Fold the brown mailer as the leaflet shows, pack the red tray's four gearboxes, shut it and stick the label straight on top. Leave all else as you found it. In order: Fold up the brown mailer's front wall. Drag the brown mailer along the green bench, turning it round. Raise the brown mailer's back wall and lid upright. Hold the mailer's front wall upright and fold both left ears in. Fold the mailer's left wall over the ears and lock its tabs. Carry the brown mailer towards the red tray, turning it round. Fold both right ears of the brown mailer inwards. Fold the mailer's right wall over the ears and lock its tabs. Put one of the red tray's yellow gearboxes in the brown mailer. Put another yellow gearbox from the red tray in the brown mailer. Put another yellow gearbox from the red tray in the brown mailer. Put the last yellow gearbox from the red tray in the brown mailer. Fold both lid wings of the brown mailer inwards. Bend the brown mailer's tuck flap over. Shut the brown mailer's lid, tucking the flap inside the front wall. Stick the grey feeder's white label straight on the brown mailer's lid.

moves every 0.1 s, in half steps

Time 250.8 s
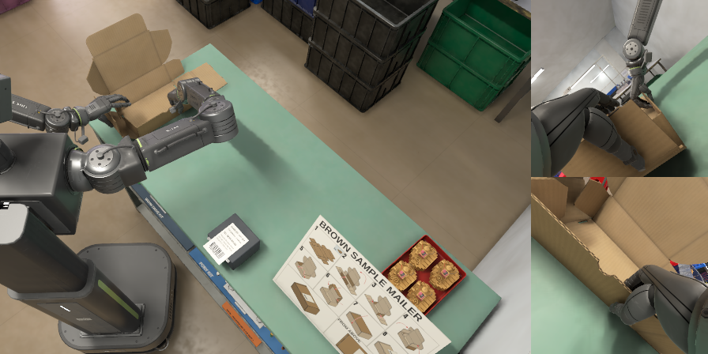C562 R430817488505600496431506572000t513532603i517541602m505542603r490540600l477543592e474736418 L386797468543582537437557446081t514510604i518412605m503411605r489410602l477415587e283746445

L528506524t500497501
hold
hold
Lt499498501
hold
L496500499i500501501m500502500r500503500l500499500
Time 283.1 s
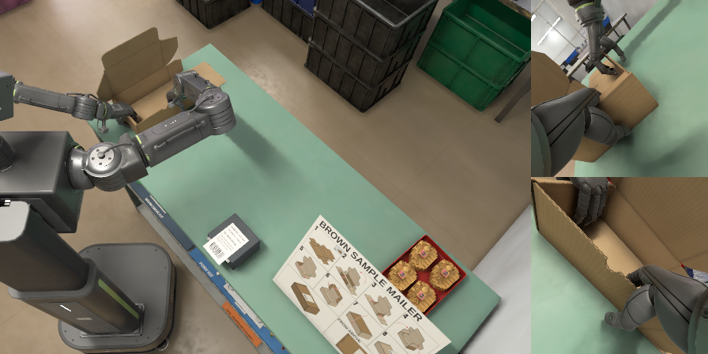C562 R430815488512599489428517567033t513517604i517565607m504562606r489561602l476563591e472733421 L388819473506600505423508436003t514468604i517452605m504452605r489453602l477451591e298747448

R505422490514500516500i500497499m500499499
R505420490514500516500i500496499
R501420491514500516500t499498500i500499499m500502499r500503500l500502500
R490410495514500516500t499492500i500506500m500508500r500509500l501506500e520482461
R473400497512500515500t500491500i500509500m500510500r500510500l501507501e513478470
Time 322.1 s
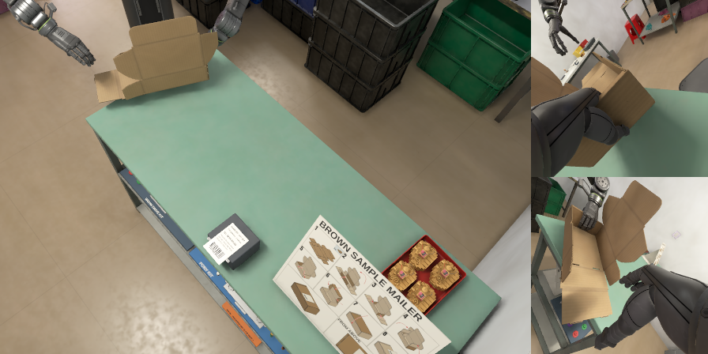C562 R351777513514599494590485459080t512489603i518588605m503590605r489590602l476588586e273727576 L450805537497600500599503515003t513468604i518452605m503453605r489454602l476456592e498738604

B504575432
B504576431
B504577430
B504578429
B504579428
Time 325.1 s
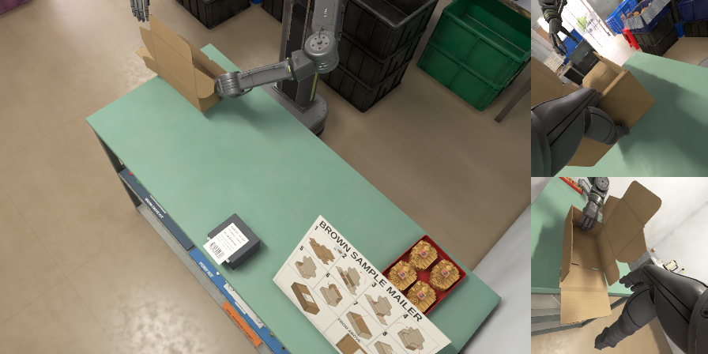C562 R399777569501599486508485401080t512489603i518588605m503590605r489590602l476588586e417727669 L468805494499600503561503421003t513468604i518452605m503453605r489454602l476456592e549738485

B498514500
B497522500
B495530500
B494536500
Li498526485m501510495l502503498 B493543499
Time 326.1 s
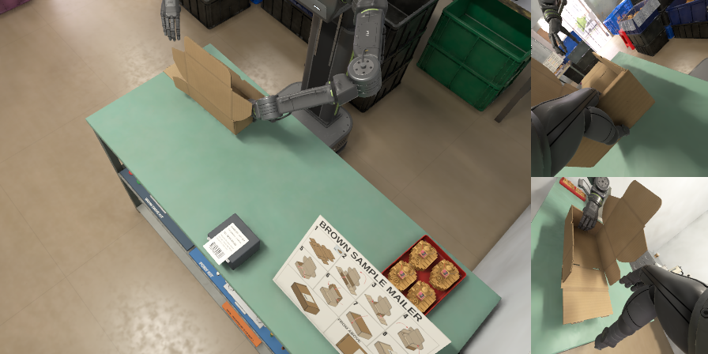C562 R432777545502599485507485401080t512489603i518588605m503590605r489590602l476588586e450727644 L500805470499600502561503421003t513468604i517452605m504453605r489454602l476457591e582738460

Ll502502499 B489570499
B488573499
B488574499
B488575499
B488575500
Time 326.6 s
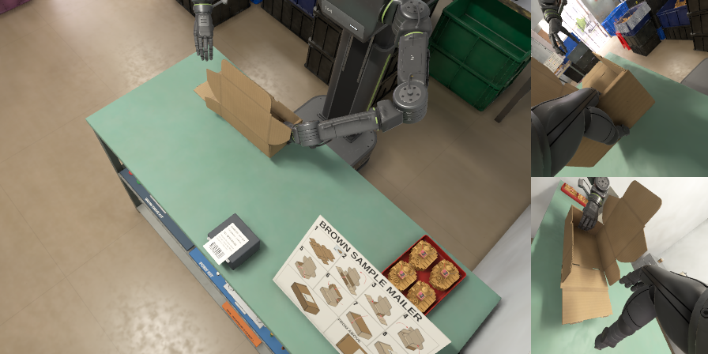C562 R462777522501599485507485401080t512489603i518588605m503590605r489590602l476588586e481727621 L530805446499600503560503420003t513468604i517452605m504453605r489454602l476456591e612738436

B488574500
B488572499
B489570499
B490567499
B490564499
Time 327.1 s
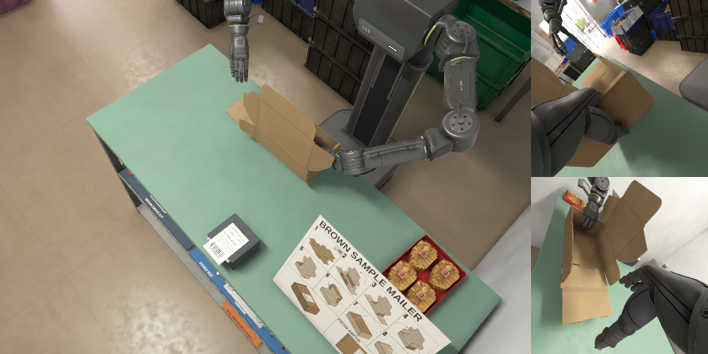C562 R492777499501599486507485401080t512489603i518588605m503590605r489590602l476588586e510727598 L560805423499600503560503420003t513468604i517452605m504453605r489454602l476456591e641738413

B490559499
B491554500
B492548500
B493542500
B495536499
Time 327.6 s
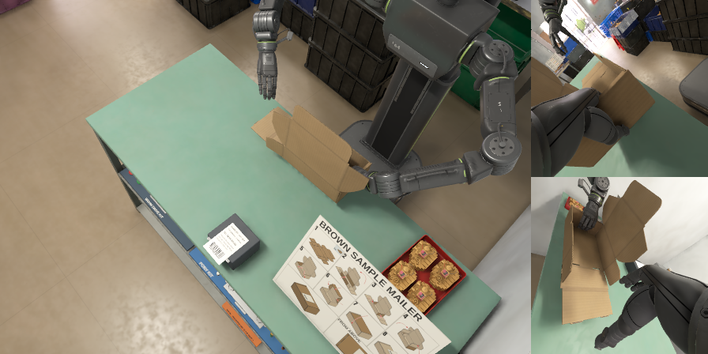C562 R514777482501599486507486401080t512489603i518588605m503590605r489590602l476588586e532727582 L582805407498600503560503420003t513468604i517452605m504453605r489454602l476456591e663738397

B496529499
B497522500
B497514500
B499507500
hold
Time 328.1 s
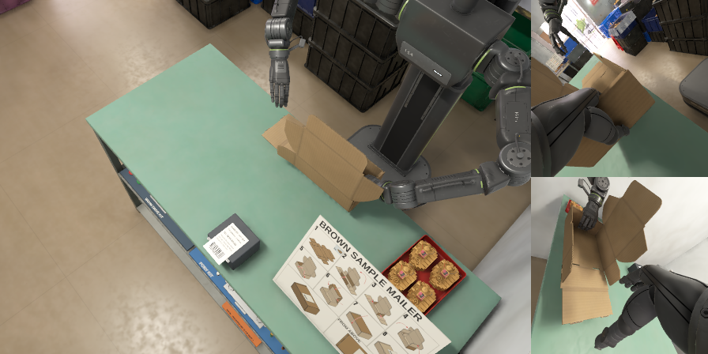C562 R522777476501599486506486401080t512489603i518588605m503590605r489590602l476588586e540727576 L589805400499600503560503420003t513468604i517452605m504453605r489454602l476456591e671738390

hold
hold
hold
hold
hold
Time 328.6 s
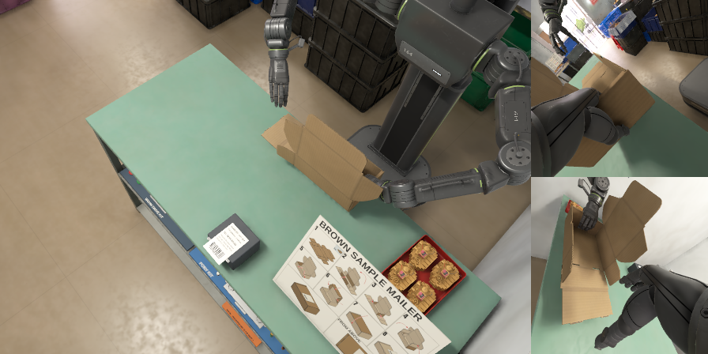C562 R521777476501599486507485401080t512489603i518588605m503590605r489590602l476588586e540727576 L589805400499600503560503420003t513468604i517452605m504453605r489454602l476456591e671738390

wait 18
Lm500510495r500501500l501503498
hold
hold
hold
Lr500503499l502503499
hold
hold
hold
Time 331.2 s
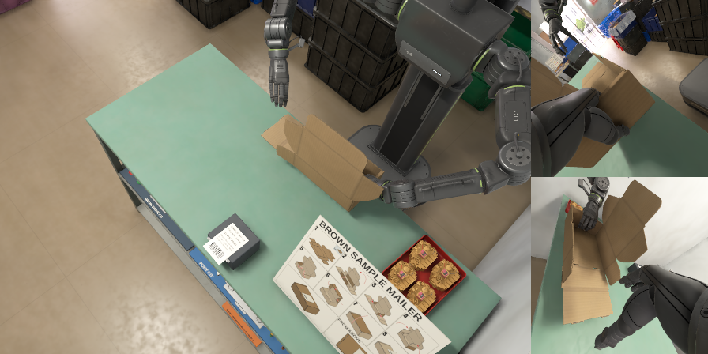C562 R521777476501599486507485401080t512489603i518588605m503590605r489590602l476588586e540727576 L589805400499600503560503420003t513468604i517452605m504453605r489454602l476456591e671738390

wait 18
L505512481500498500500
L508526460497496500500
L511538444496494498500
L512542441495494497500
L511548453495496497500
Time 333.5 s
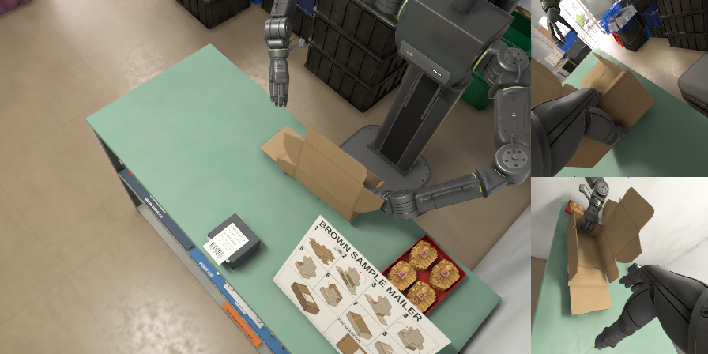C562 R521777476501599485507485401080t512489603i518588605m503590605r489590602l476588586e540727576 L590810394500600501562501421003t513468604i517452605m504453605r489454602l476456591e670741391

R499502496 L508554468495496497500
R486520467498494501500 L505548483
R469540433497490500500 L503536495t501470484i499520490m500508496l501502499
R456556407497486500500 L502518499t499489496i500507497m500503499r500501500l500501500
R451562398497486500500 Lt500501500i500499500m500499500r500499500l500499500
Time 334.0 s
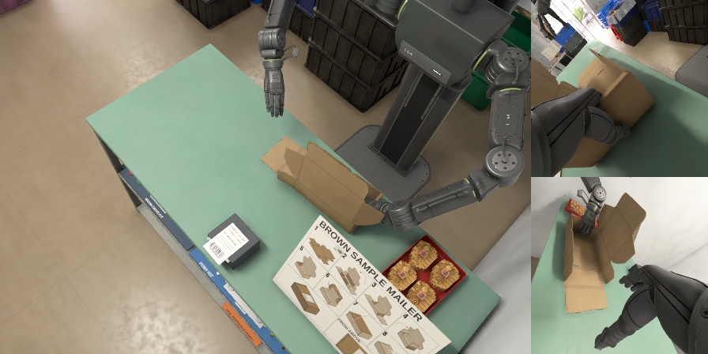C562 R516782467503599485511485402080t512489603i518588605m503590605r489590602l476588586e536729565 L591820388502600499563498423004t513469604i517452605m504453605r489454602l476457591e667747392

R451562398497484503500 Lr500498500l500498500
R456558404497486503500e489546375 Lt499501500i500498500m500498500r500497500l500498500
R470540432497490503500e495534406 Lt499501500i500498500m500497500r500497500l500497500
Lt499506500i500494500m500494500r500493500l500494500
R498504491 Lt499512499i500489500m500489500r501491500l499486501
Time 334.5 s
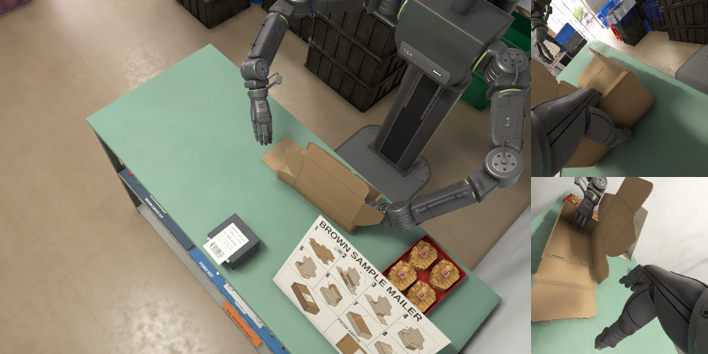C562 R508793450504599484520483404080t512489603i518588605m503590605r489590602l476588586e533737543 L591820388502600499563498423011t513472605i518448605m504449605r489450602l476453591e667747392

L503494503t500514500i500483500m500487500r501487500l500484501
L503478503t500509500m499491500r500490500l499488501e495484497
L503460500t500501500i500499500m499499500r500497500l501496500
L503452500t500503500i500499500m499497500r500496500l501494500
L503456500i500501500r500496500
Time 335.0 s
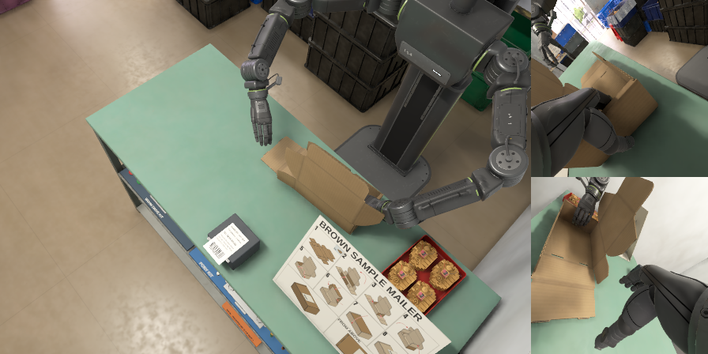C562 R508793450503599483520483404080t512489603i518588605m503590605r489590602l476588586e533737543 L591815388502600499564498423035t512484604i518435605m503438605r489438602l476436592e668743391

L501462502
L501466502
L501466502
L501466502500498500500
L501466502500492500500
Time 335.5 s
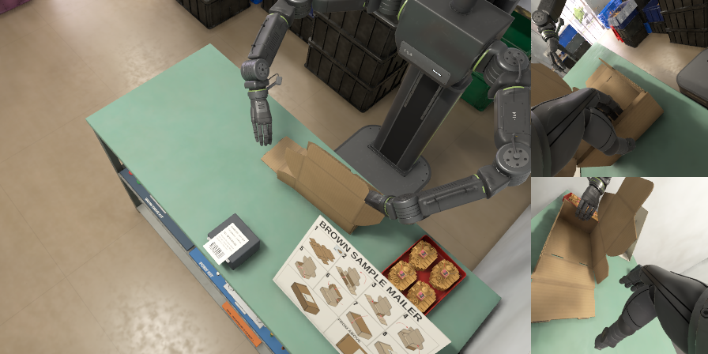C562 R508793450503599483520483404080t512489603i518588605m503590605r489590602l476588586e533737543 L591807388502600499564498423040t512487604i518434605m503434605r489434602l477432592e670739390

L501466502500484500500
L503466503500472500500
L502466506500462500500e526470494
L503468510501456502500e529466494
L503470513501454502500
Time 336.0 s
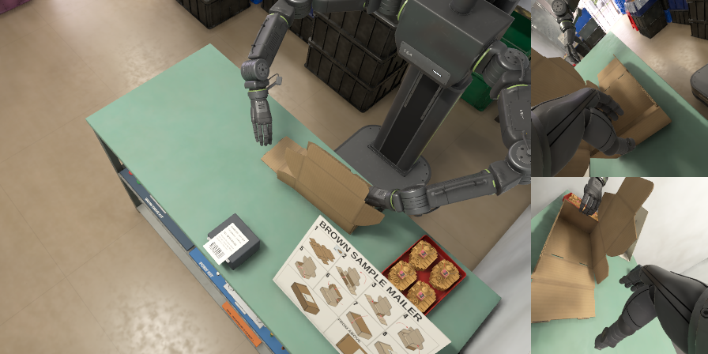C562 R508793450503599483520483404080t512489603i518588605m503590605r489590602l476588586e533737543 L591801388502600499578497438040t512487604i518434605m503434605r489434602l477432592e676734389

L504472517501454502500
L503474523501454502500
L503478526501454502500
L502480532501454502500
L502484532501454502500
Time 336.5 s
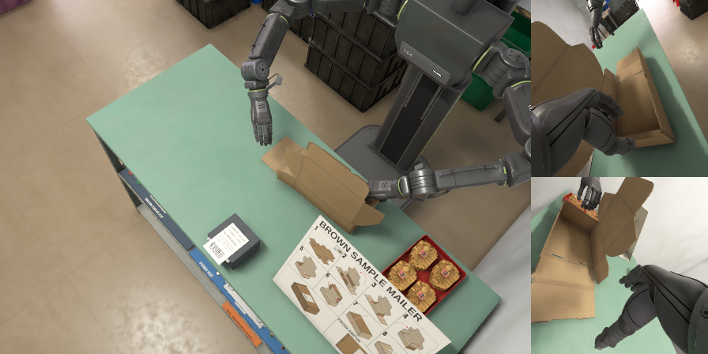C562 R508793450503599483520483404080t512489603i518588605m503590605r489590602l476588586e533737543 L592796393502600500595498469040t512487604i518434605m503434605r489434602l477432592e682726389

L502486534501454502500
L504488533501454502500e500476503
L503490536500454500500e498488501
L505492535500454500500
L503494536500454500500
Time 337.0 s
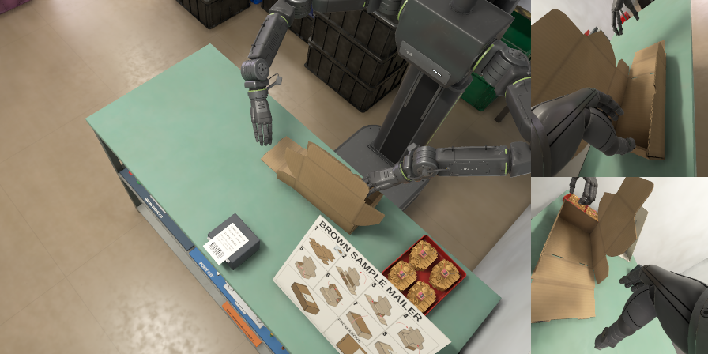C562 R508793450503599483520483404080t512489603i518588605m503590605r489590602l476588586e533737543 L592793400502600500600498503040t512487604i518434605m503434605r489434602l477432592e683720390

L502496534501454502500
L501498533500454503500
L502504532500452503500
L502508532500452503500
L502510532501454502500e462512500
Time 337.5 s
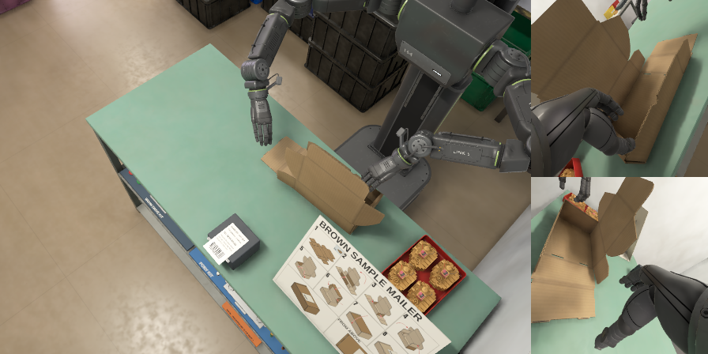C562 R508793450503599483520483404080t512489603i518588605m503590605r489590602l476588586e533737543 L592793406501600500594500534040t512487604i518434605m503434605r489434602l477432592e681724389

L502510532501456502500e462512500
L502506522500470500500
L502504512
hold
hold
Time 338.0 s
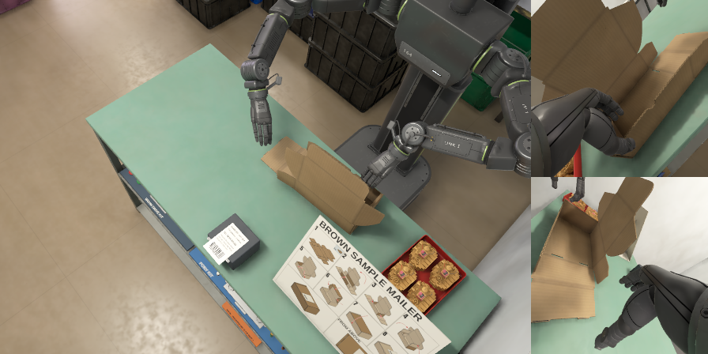C562 R508793450503599483520483404080t512489603i518588605m503590605r489590602l476588586e533737543 L592795410500600500583500556040t512487604i518434605m503434605r489434602l477432592e675726389

L504498502500500500500
hold
L501498502
hold
hold
hold
R503498503
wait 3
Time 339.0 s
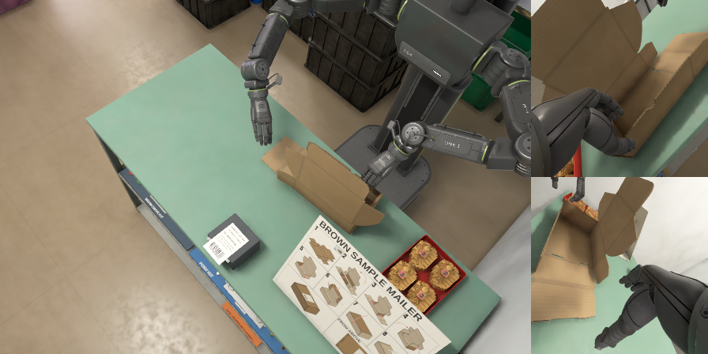C562 R508793450503599483520483404080t512489603i518588605m503590605r489590602l476588586e533737543 L592795410500600500583500556040t512487604i518434605m503434605r489434602l477432592e675726389

hold
R503498500
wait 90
L501504502
L493522501500494500500
L484546503500490500500
L484564503500486500500
L491570502500486500500t500497500i500503500m500503500r500503500l500501500e465542505
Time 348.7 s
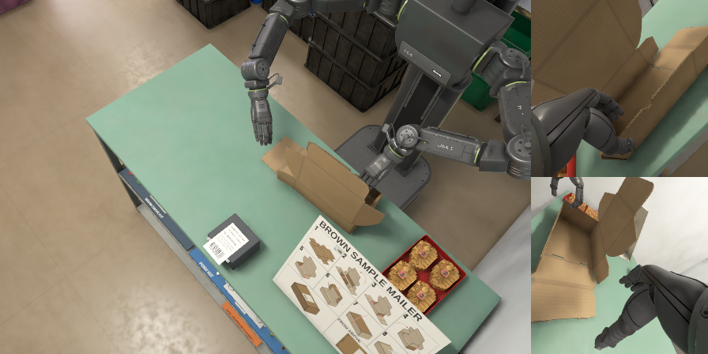C562 R508793450503599483520483404080t512489603i518588605m503590605r489590602l476588586e533737543 L590802411500600500580500559040t512487604i518434605m503434605r489434602l477432592e671730390

L500566500t500494500i500505500m500505500r500505500l500503500e475536505
L503558500i500505500m500505500r500505500l500503500
L504546502500498500500t500495500i500505500m500505500r500505500l500503500
L503528500t500496500i500504500m500505500r500505500l500503500
L501518502502500499500t500496500i500504500m500505500r500505500l500503500
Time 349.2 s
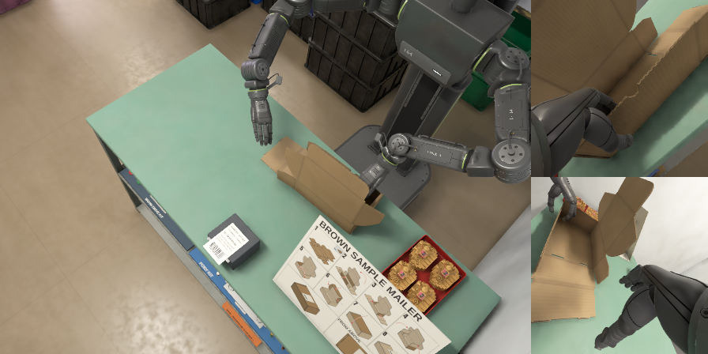C562 R508793450503599483520483404080t512489603i518588605m503590605r489590602l476588586e533737543 L590814411501600500578499563026t512480604i518441605m503442605r489441602l477436592e667736391

L501514502503500497500t500496500i500504500m500505500r500505500l500504500
L501514502t500496500i500504500m500505500r500505500l500504500
L503512500503500497500t500496500i500504500m500505500r500505500l500504500
L502512499t500496500i500504500m500505500r500505500l500505500
L502512499500500497500t500496500i500504500m500505500r500505500l500505500
